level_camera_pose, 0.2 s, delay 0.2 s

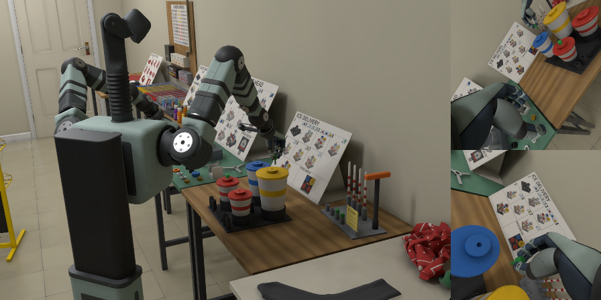R 155 605 1762, 1 100 1, 71 -2 70, 8, tips 13 29 105, 20 50 105, 5 50 105, -8 35 50. L -240 585 1920, 0 100 3, -97 1 -25, 54, tips 13 -6 104, 18 -72 106, 3 -73 105, -10 -73 102. Base. Camera 813, -2 31 95, 100 5 0
R539651691501600501571498570008t500500500i500500500m500500500r500500500 L440646730500600503403501475054t500500500i500500500m500500500r500500500 B500500500

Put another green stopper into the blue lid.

R524648698501600501571499571000t500506498i500498499m500497499 Lr500501500
